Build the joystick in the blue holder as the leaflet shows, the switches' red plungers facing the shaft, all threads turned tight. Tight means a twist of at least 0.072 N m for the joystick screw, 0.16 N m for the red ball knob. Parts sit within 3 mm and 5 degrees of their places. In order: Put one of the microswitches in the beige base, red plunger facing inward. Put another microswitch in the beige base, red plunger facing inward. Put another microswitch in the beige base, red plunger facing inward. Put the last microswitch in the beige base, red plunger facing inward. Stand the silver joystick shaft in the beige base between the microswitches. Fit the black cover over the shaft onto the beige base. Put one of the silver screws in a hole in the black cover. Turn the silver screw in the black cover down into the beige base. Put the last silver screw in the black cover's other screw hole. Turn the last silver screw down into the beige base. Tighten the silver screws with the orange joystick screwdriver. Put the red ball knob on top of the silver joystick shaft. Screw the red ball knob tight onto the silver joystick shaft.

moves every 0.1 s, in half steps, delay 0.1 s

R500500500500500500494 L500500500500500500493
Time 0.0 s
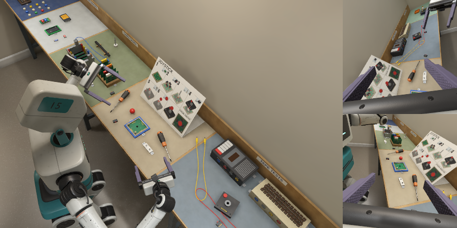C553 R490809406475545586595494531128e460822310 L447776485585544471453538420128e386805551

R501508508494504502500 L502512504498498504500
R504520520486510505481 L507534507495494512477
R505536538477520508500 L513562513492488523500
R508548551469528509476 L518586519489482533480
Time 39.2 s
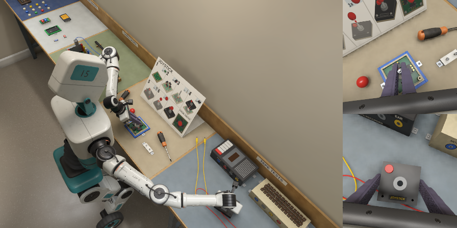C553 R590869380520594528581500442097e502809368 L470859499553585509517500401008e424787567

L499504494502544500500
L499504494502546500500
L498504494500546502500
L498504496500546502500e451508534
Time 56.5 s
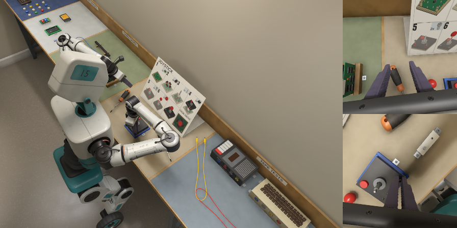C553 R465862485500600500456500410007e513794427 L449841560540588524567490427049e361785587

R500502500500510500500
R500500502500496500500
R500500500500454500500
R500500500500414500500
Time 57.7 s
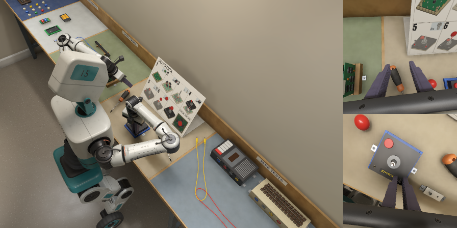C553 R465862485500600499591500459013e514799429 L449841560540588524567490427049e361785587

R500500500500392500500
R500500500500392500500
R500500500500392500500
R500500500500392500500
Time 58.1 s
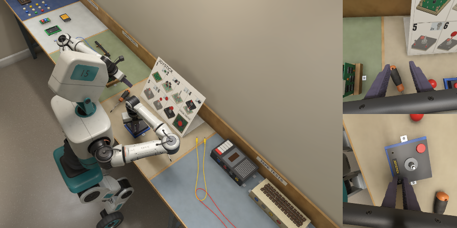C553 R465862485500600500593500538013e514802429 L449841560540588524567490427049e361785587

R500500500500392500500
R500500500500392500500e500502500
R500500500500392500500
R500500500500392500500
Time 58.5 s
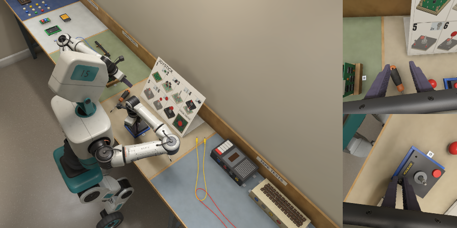C553 R465862485500600500526500596013e514804429 L449841560540588524567490427049e361785586

R500500500500392500500
R500500500500392498500
R500500500502392500500
R500500500500392500500
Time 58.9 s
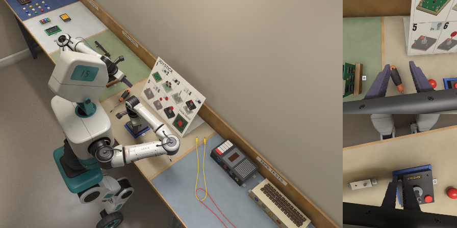C553 R465862485500600500448500585013e514806429 L449841560540588524567490427049e361785586

R500500500500392500500
R500500502500392500500e500500500
R500500500500392500500
R500500500500392498500
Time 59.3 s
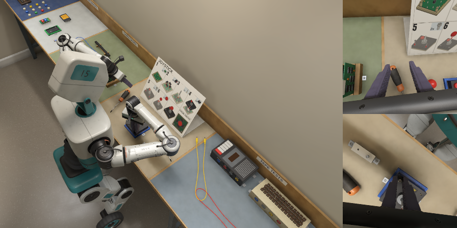C553 R465862485499600500402499521013e514807429 L449841560540588524567490427049e361785587

R500502500500392498500
R500500500502398500486
R500500500502432500500
R500500500500468500500
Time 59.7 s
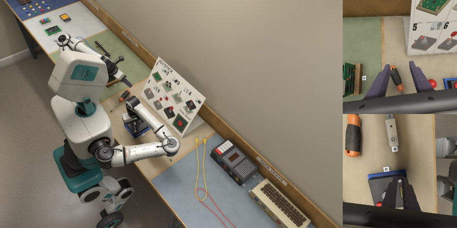C553 R465862485500600501411500454013e514809429 L449841560540588524567490427049e361785587

hold
hold
hold
hold
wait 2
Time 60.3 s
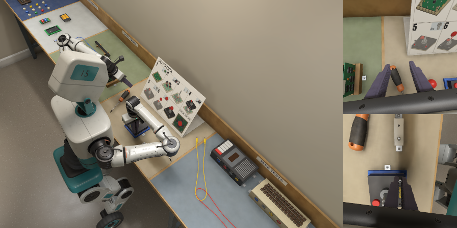C553 R465862485500600500413500450007e514809430 L449841560540588524567490427049e361785587

hold
R500500498
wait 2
R500500498500544500500
R500500498500590500500
R500500498498606500500
R500500500498608500500
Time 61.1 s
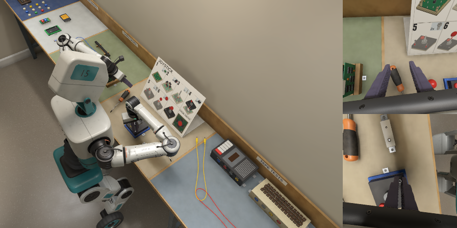C553 R465862485500600501402500481007e514809429 L449841560540588524567490427049e361785587

R500500500500608500500
R500500498500608500500e502488498
R500500498500608502500
R502500498500608502500
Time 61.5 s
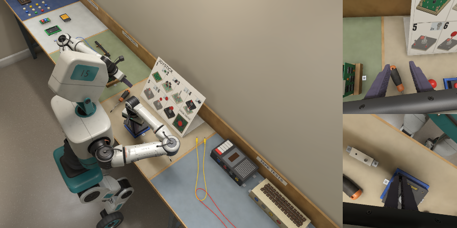C553 R465862485500600501425500566007e514806429 L449841560540588524567490427049e361785587

R502500500498608500500
R500500500498608500500
R500500500500608500500
R500500500500608500500
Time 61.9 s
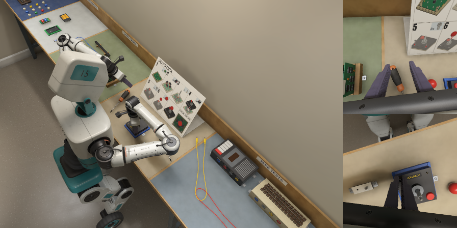C553 R465862485500600500496500600007e514805429 L449841560540588524567490427049e361785586

R502500500500608500500e500488498
R502500500500608500500
R502502500500608500500
R500502500500608500500
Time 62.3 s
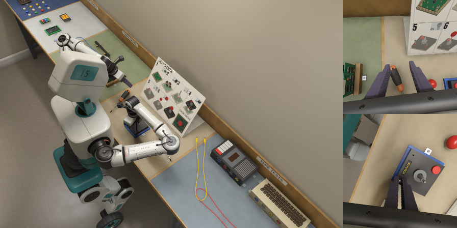C553 R465862485500600500562500578007e514803429 L449841560540588524567490427049e361785586

R500502500500608500500e500488498
R500502500500608500500
R502502500500608500500
R502502500500608500500
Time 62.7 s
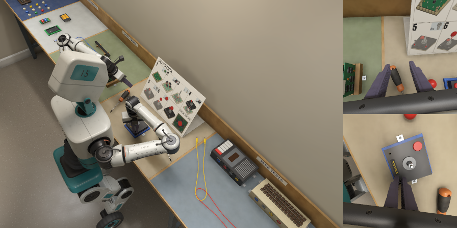C553 R465862485500600500600500498007e514801428 L449841560540588524567490427049e361785587

R502502500500608500500
R502502500500608500500e500486496
R502502500500608500500
R502502500500608500500
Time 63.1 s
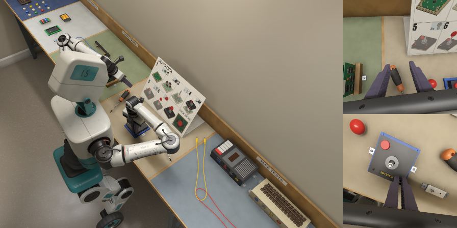C553 R464862485500600500568500426007e514798428 L449841560540588524567490427049e361785587

R502502500500608500500
R502502500498608500500
R502502500498608500500
R502502500500602500510e498480496
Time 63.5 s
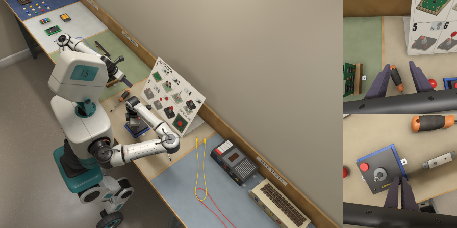C553 R464862485499600500503500400007e514797427 L449841560540588524567490427049e361785586

R502502500500568500507
R502502500500532500500
hold
R500500500500494498500
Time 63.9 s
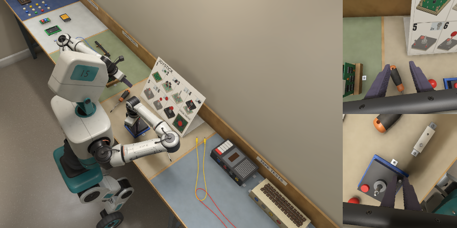C553 R465863485499600501453500412017e513794427 L449841560540588524567490427049e361785586

R498498500500454498500
R498498500500414500500
R500500500500396500500
R500502500500392500500
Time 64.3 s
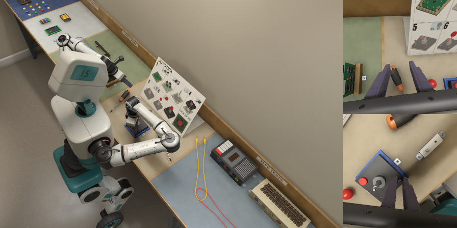C553 R465862485499600500493500400014e514796427 L449841560540588524567490427049e361785586

R500500500500392500500
R500500500500392500500
R500500500500392500500
R500500500500392500500
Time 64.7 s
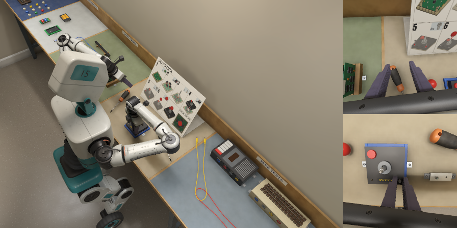C553 R465863485499600500568500426014e514799428 L449841560540588524567490427049e361785586

R500500500502392500500
R500500500502392500500
R500500500500392500500e500504502
R500500500500392500500
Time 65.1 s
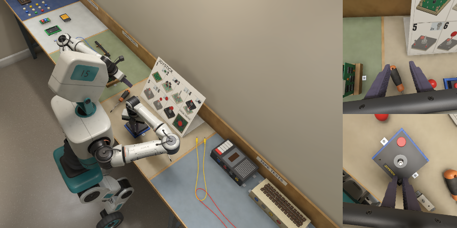C553 R465863485500600500599500488014e514801428 L449841560540588524567490427049e361785586

R500500500500392500500
R500500500500392500500
R500500500502392500500
R500500500502392500500
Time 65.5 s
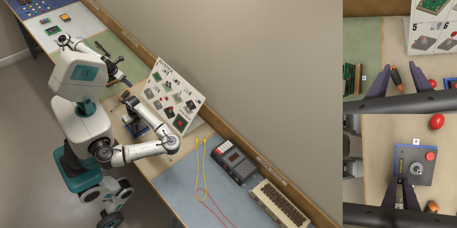C553 R465863485500600500577500564014e514803429 L449841560540588524567490427049e361785587

R500500500500392498500
R500500500500392498500
R500500500500392500500
R500500500500392500500
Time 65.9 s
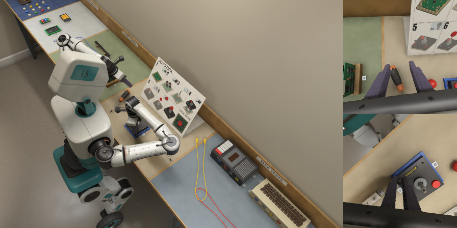C553 R465862485500600500496500600014e514806429 L449841560540588524567490427049e361785587

R500500500500392500500e500502498
R500500500500392500500
R500498500500392500500
R500498500500392498500
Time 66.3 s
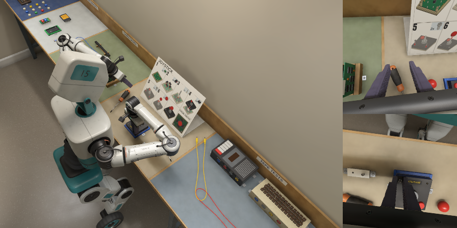C553 R465862485500600500425499566014e514807429 L449841560540588524567490427049e361785586

R500500500500392498500
R500500500500392500500
R500500500500392500500
R500500500500400500486
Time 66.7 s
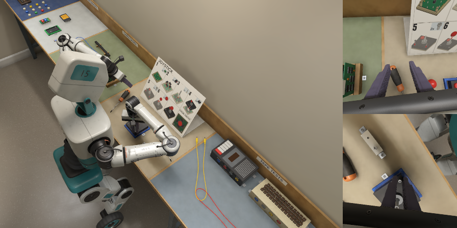C553 R465862485500600500400500500014e514808429 L449841560540588524567490427049e361785586

R500500500500432500500
R500500500500468500500
hold
R500500500500498500500
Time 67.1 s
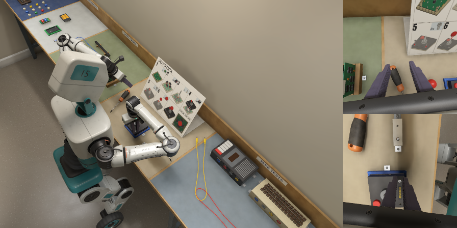C553 R465862485499600500413500450009e514810430 L449841560540588524567490427049e361785586

hold
hold
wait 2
R500500500500544500500
R500500500500590500500e502486496
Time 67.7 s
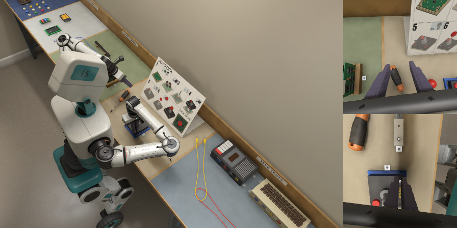C553 R465862485499600500412500453007e514809430 L449841560540588524567490427049e361785586

R500502500500608500500
R500502500500608500500
R502502500500608500500
R502502500500608500500
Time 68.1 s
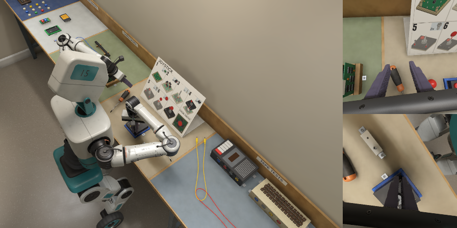C553 R464862485500600501405500531007e514807429 L449841560540588525567490427049e361785587

R502502500500608500500
R502502500500608500500
R502502500498608500500
R502502500498608500500e500488500
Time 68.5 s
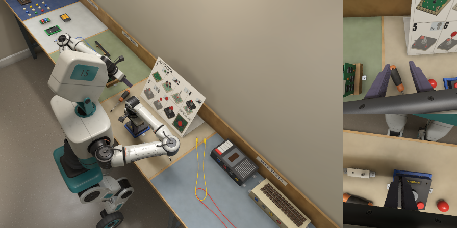C553 R464862485500600500457500590007e514806429 L449841560540588524567490427049e361785587

R502502500500608500500
R502502500500608500500
R502502498500608500500
R502502498500608500500
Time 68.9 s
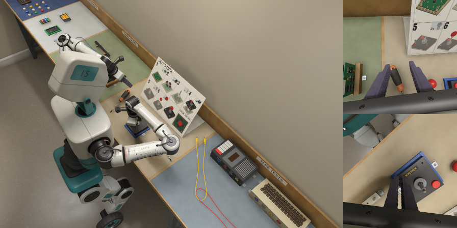C553 R464862485500600500536500593007e514804429 L449841560540588524567490427049e361785586

R502502498500608500500
R502502498498608500500
R502502498498608500500e500484498
R502502498498608500500
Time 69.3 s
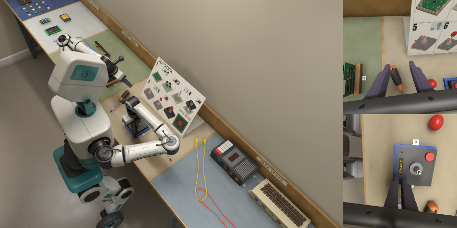C553 R465862485500600500592500538007e514802429 L449841560540588524567490427049e361785586

R502502498500608500500
R500502498500610500500
R500502498498610500500
R500502498498608500500
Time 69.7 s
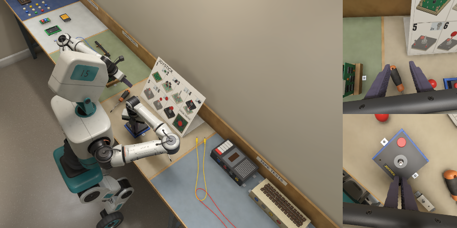C553 R465862485500600501591501458007e514799428 L449841560540588524567490427049e361785586

R500502498498606500500
R500502498498608500500
R500502498500608500500
R500502498500608500500e498484498
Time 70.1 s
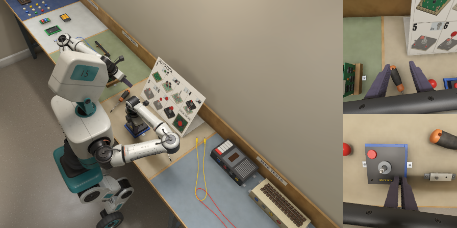C553 R465862485500600500533500405007e514797428 L449841560540588524567490427049e361785586

R500502498498608500500
R500502498498602502510
R500502500500568500506
R500502500500532500500
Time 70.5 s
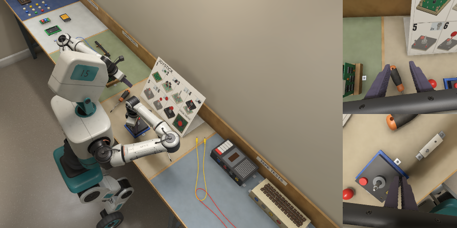C553 R465862485499600500459500409007e513795427 L449841560540588524567490427049e361785587

hold
R500500500500494500500
R500500500500456500500
R498500500500414500500
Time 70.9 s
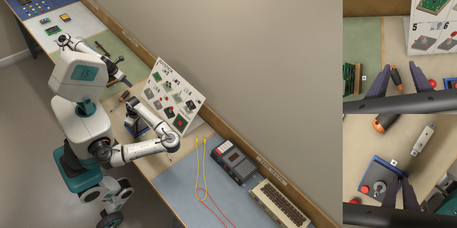C553 R465863485500600500453500412013e514795427 L449841560540588524567490427049e361785587

R500500500500396500500
R500500500500392500500
R500500500500392500500e500506502
R500500500500392500500
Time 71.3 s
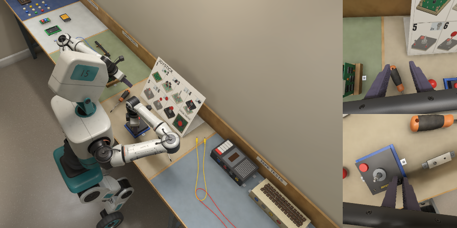C553 R465863485499600500523500403013e514798428 L449841560540588524567490427049e361785587

R500500500502392500500
R500500500502392500500
R502500500500392500500
R500500502500392498500
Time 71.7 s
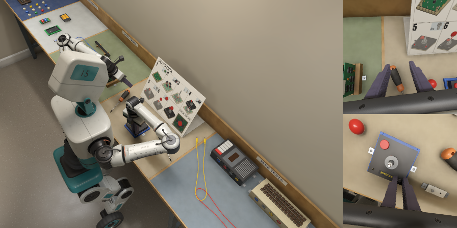C553 R465863484499600500591500458013e514800428 L449841560540588524567490427049e361785587

R500500500500392500500
R500500500500392500500
R500500500502392500500
R500500500500392500500
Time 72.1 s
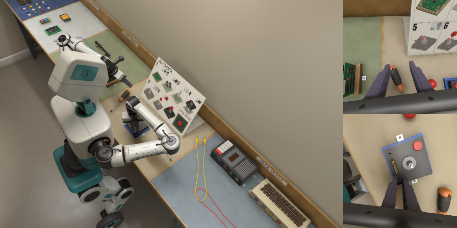C553 R465863485500600500593500538013e514803429 L449841560540588524567490427049e361785587

R500500500500392500500e500502500
R500500500500392500500
R500500500500392500500
R500500500500392500500
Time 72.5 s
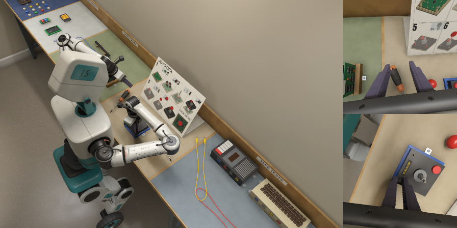C553 R465863485500600500536500593013e514804429 L449841560540588524567490427049e361785587

R500500500500392500500
R500500500500392500500
R500500500500392500500
R500500500502392500500
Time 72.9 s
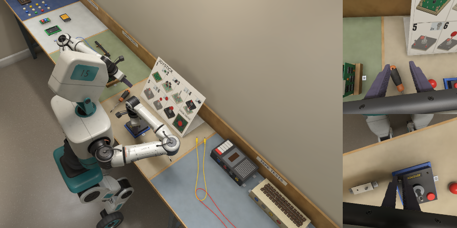C553 R465863485500600500457500590013e514806429 L449841560540588524567490427049e361785587

R500500500502392500500
R500500500500392498500
R500500500500392498500
R500500500500392500500
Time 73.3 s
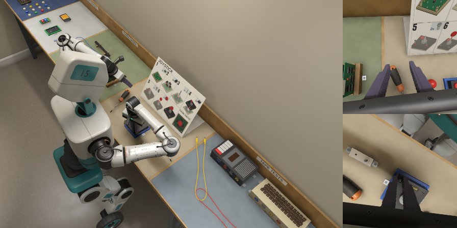C553 R465863485500600500405500531013e514808429 L449841560540588524567490427049e361785587

R500500500500392500500e500498500
R500500500500400500486
R500500500500432500500
R500500500500468500500
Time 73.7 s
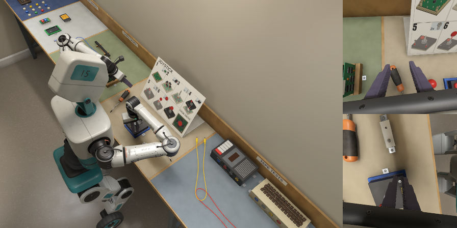C553 R465863485499600500409499458013e514809429 L449841560540588524567490427049e361785586

R500500500500490498500
hold
R500500500500500500500
hold
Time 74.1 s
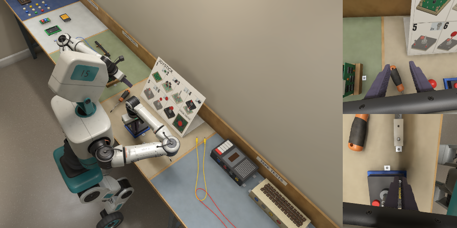C553 R465863485500600500413500450007e514809430 L449841560540588524567490427049e361785586

hold
R500500500500544500500
R500500500500590500500
R500500500500608500500
R500500500500608500500
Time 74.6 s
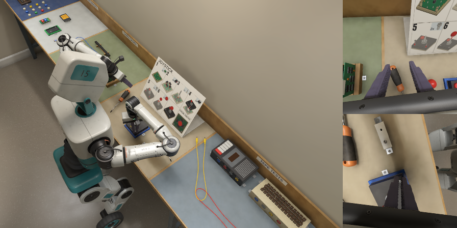C553 R465863485500600500400500491007e514808429 L449841560540588524567490427049e361785586

R500500500500608500500
R502500500500608500500
R502500500500608500500
R502500500500608500500
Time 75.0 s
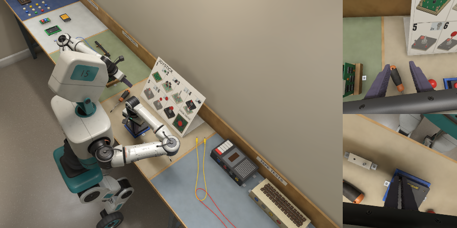C553 R464863485500600500425500566007e514807429 L449841560540588524567490427049e361785586

R502500500500608500500
R502502500500608500500e500484498
R502502500500608500500
R502502498500608500500
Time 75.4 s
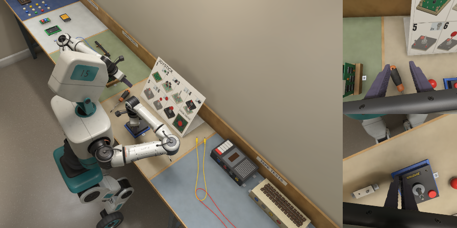C553 R464863485500600500506500600007e514804429 L449841560540588525567490427049e361785586

R502502498500608500500
R502502498500608500500
R502502498498608500500
R502502498498608500500
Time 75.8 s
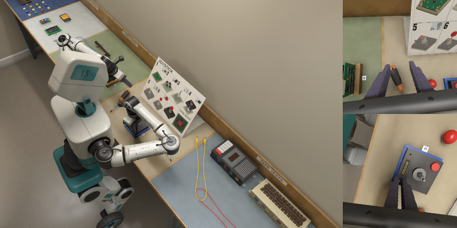C553 R464863485500600500570500572007e514803429 L449841560540588524567490427049e361785587

R502502496500608500500
R502502496500608500500
R500502496498608500500e500484498
R500502496498608500500
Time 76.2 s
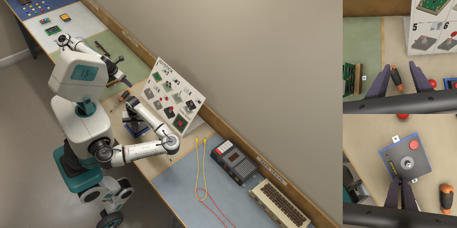C553 R465863485500600500599500488007e514801428 L449841560540588524567490427049e361785587

R500502496498608500500
R500502496498608502500
R500502496498608502500
R500502498498608500500
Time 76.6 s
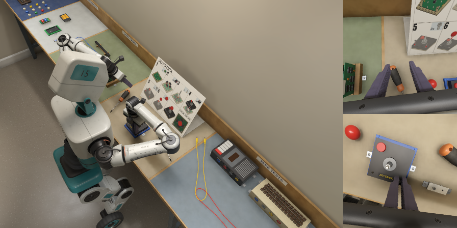C553 R465863485499600500560501420007e514799428 L449841560540588524567490427049e361785586

R500502498498608500500
R500502498500608500500
R500502498500608500500
R498502498498602500510e498480500
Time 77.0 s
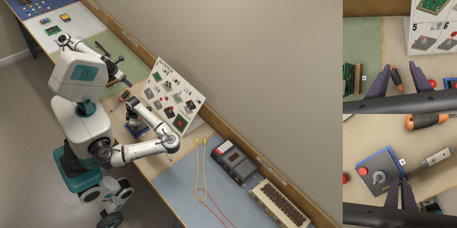C553 R465863485500600501483501402007e514797427 L449841560540588524567490427049e361785586

R498502500498568502506
R500502500500532500500
R500502500500510500500
R500502500500494500500
